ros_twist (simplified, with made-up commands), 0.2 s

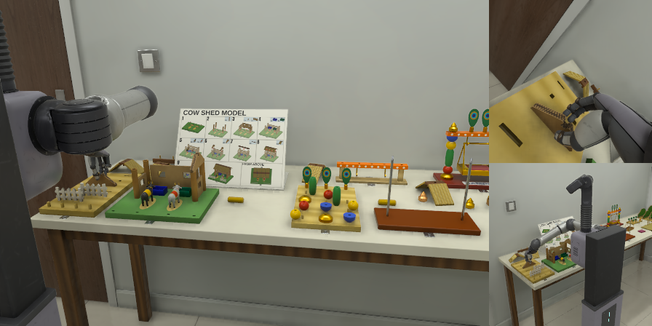R 537 122 838, 0 0 -100, 100 0 0, 24, tips 12 21 104, 20 58 105, 5 58 105, -8 34 55. Base. Camera -631 -636 1296, 93 20 -32, 20 -98 -3

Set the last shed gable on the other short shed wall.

twist: {linear: {x: 0.002, y: 0.000, z: -0.018}, angular: {x: 0.00, y: 0.00, z: 0.00}}
gripper: {position: 0.024}
thumb: {thumb_x: 0.000, thumb_y: 0.000, thumb_z: 0.000}
index: {index_x: 0.000, index_y: 0.000, index_z: 0.000}
middle: {middle_x: 0.000, middle_y: 0.000, middle_z: 0.000}
ring: {ring_x: 0.000, ring_y: 0.000, ring_z: 0.000}
cmd_vel: {linear: {x: 0.000, y: 0.000}, angular: {z: 0.00}}
